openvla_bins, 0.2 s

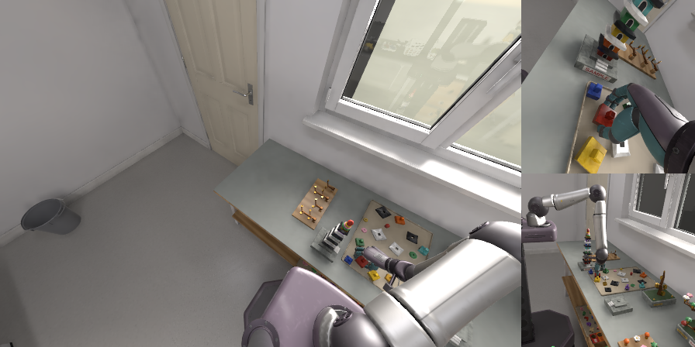R 482 417 826, 0 60 80, -55 -67 50, 37, tips 15 20 124, 24 72 125, 6 72 125, -10 40 63, -21 39 57. Base. Camera 933, 0 -60 -80

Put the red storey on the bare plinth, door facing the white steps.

128 120 118 128 128 128 60 128 128 128 128 127 128 128 127 128 128 128 127 128 129 127 128 128 128
